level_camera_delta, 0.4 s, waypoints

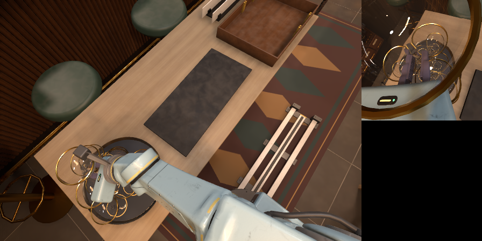R -264 485 62, -86 49 10, 12 1 99, 15. Base. Camera 731, -5 93 38, 100 5 0

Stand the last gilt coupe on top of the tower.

R506498501500500500513
